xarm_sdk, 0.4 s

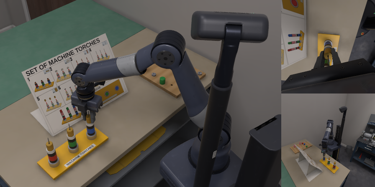R 412 336 127, 0 0 -100, -81 -58 0, 24. Base. Camera -514 694 1147, 62 -40 -67, -54 -84 0
arm.set_servo_cartesian([411.5, 336.4, 127.0, -179.8, 0.0, -54.6])
arm.set_gripper_position(186)
base.move(0.0, 0.0, 0.0)

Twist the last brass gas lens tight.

arm.set_servo_cartesian([411.8, 335.3, 126.1, -179.5, 0.4, -109.4])
arm.set_gripper_position(126)
base.move(0.0, -0.1, 0.0)
